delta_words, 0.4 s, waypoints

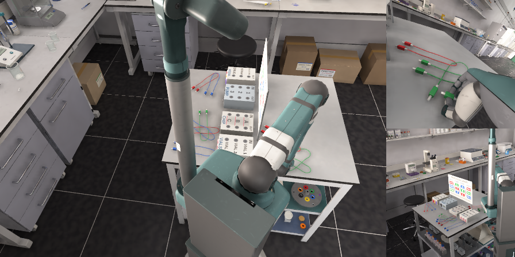R 379 1177 734, -15 95 27, 88 0 47, 2, tips 18 33 106, 18 57 108, 6 44 71. Base. Camera 1173, -4 76 65, 100 5 0

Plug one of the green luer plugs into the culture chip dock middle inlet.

R away 2 tipaway 12 cw 13 tipleft 5 close 1t500501500i500498500m500500500 B500500500
